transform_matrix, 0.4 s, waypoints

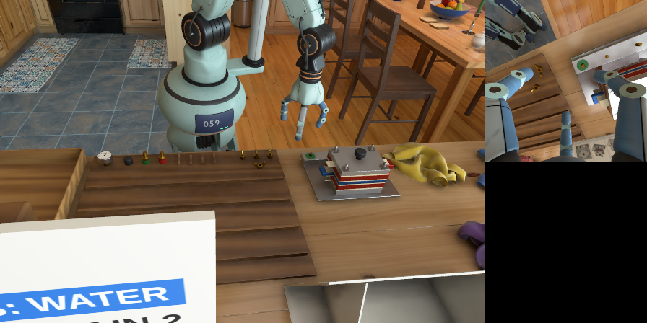R 342 173 144, 0 1 -100, 92 39 0, 101, tips 0 -65 147, 48 28 147, -48 28 147. Base. Camera 1040 -329 681, -70 32 -63, 38 92 5
matrix: -0.393 0.920 -0.003 0.342 0.920 0.393 0.011 0.173 0.012 0.002 -1.000 0.144; gripper: 0.101; thumb: 0.000 -0.065 0.147; index: 0.048 0.028 0.147; middle: -0.048 0.028 0.147
base: 0.000 0.000 0.000

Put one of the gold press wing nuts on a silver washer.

matrix: -0.300 0.954 -0.007 0.313 0.954 0.300 0.004 0.130 0.006 -0.005 -1.000 0.104; gripper: 0.069; thumb: 0.000 -0.049 0.147; index: 0.032 0.018 0.147; middle: -0.032 0.018 0.147
